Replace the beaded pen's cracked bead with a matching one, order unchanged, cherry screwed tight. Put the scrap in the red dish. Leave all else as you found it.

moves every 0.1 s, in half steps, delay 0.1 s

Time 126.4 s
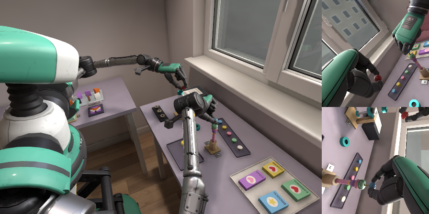C535 R540608372564576502497500600004t515532624i516559624m507544564r491540557l479541552e498593268 L515593416550583475426556537005t515468624i516441626m507455563r490457556l478458551e394574457

R431494490t501511497i501492497r499501499l500501499
R411520488
R409544489e489522481
R418568491t501510497r500502500e486530480
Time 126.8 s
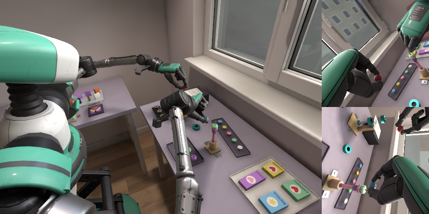C535 R526609370565576502497500600004t515533624i516560625m507545563r490541556l478542551e497596265 L515593416550583475426556537005t515468624i516441626m507455563r490457556l478458551e394574457

R428580492
R433586493 Lt503486496
R438584493
R452580494
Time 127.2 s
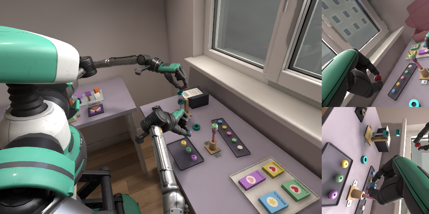C535 R511625369564576502497500600004t515533624i516560625m507545563r490543556l478542551e493605262 L515593416550583475426556537005t515468624i516441626m507455563r490457556l478458551e394575457

R467572496
R483560499
R493544500
R497524499
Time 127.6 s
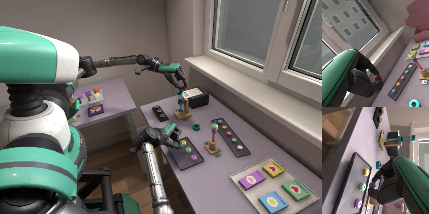C535 R505639368564576502497500600004t515533624i516560625m507545563r490543556l478542551e489610261 L515593416550583475426556537005t516468624i516441626m507455563r490457556l478458551e394575457

hold
hold
hold
R504512502
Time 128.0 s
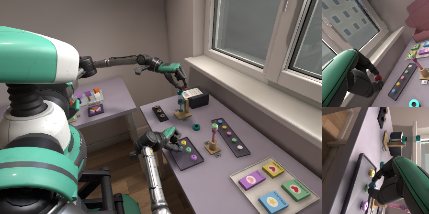C535 R505641368564576502497500600004t515533624i516560625m507545563r490543556l478542551e489611260 L515593416550583475426556537005t516468624i516441626m507455563r490457556l478458551e394575457

R505524504
R503528505
R502522503
R502516503
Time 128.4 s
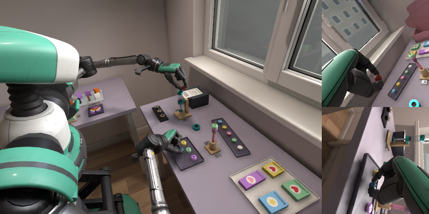C535 R506646369564576502497501600004t515533624i516560625m507545563r490543556l478542551e488613261 L515593416550583475426556537005t516468624i516441626m507455563r490457556l478458551e394575457

R501512502
hold
R500502500
hold
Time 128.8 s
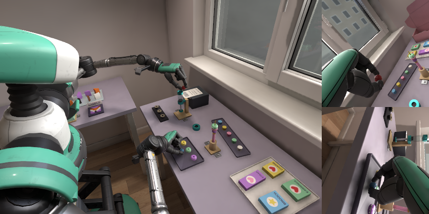C535 R506648369564576502497500600004t514533624i516560625m507545563r490543556l478542551e487613261 L515593416550583475426556537005t516468624i516441626m507455563r490457556l478458551e394575457

Lt500486496i502515494
Rt501507498i501493498
Rt500502499i500498499
Rt500499500i500501500
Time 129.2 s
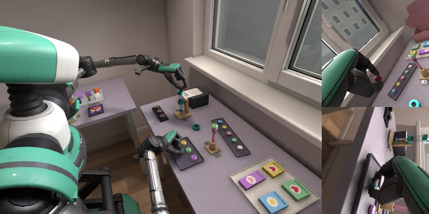C535 R506648369564576502497500600004t514533624i516560625m507545563r490543556l478542551e487613261 L515593416550583475426556537005t515468624i516441625m507455563r490457556l478458551e394575457

Rt500499500
Rt500499500i500502500
Rt501498500i500503500
Rt501494500i500507500m500500502r500499501l500499501
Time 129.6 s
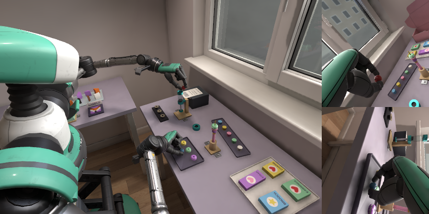C535 R506648369564576502497500600008t514530624i516561624m507545563r490543556l478542551e487613261 L515593416550583475426556537005t515468624i516441625m507455563r490457556l478458551e394575457

Rt501490500i500514501r500498504
Ri499516501m500499507r500499503l500498505
Rt501494501i500514501m500500506r500497504
Ri500509501m499500506r500499506
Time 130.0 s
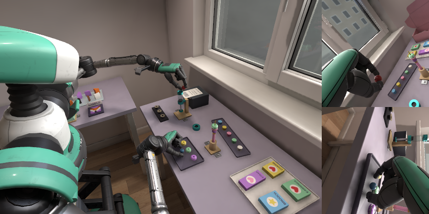C535 R506648369564576502497500600024t514521624i515577625m507544569r490541560l478540555e487613261 L515593416550583475426556537005t515468624i516441625m507455563r490457556l478458551e394575457

Rm499500505l501499503
R500498500i500502500r500501504l501500504 Lt502485495i502513495
R500478500i500496500e508486502
R500454500e515478502
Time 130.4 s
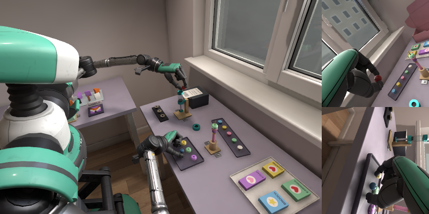C535 R506646369564576502497501600027t515520625i515580625m506544574r490540566l479539559e488612261 L515593416550583475426556537005t515468624i516441625m507455563r490457556l478458551e394575457

R505432501i500495500
R513424502t500502500i500498500
R523414503t500507499i500494499m500500499r500500499l500500499
R532410502t500500499i500498500m500500501r500499500l500499500
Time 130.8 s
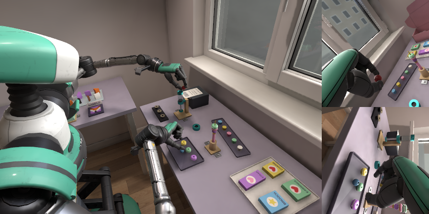C535 R508631370564576502497500600023t515522625i515575625m506544574r490541566l479539559e492606263 L515593416550583475426556537005t515468624i516441625m507455563r490457556l478458551e394575457

R544412504t500498500
R557420506m500500501r500500501l500500501
R569432506
R573446505e516464507
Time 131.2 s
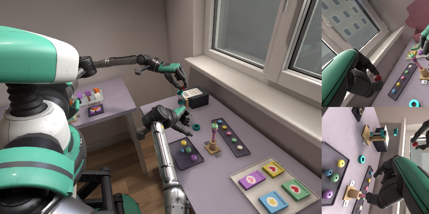C535 R518616370564577502497500600024t515520625i515575626m506544574r490540566l479539560e495600265 L515593416550583475426556537005t515468624i516441625m507455563r490457556l478458551e394574457

R570468505
R564488506i500499500
R551500504
R539502503
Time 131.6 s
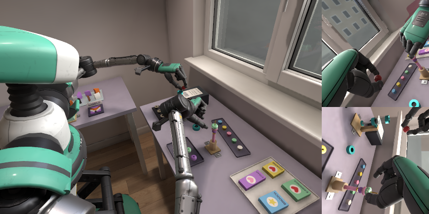C535 R533611372564577502497500600024t515520625i515574626m506544574r490540567l478539560e498595267 L515593416550583475426556537005t515468624i516441625m507455563r490457556l478458551e394575457

R522502501
hold
hold
hold
R513514499t500506500i500494500
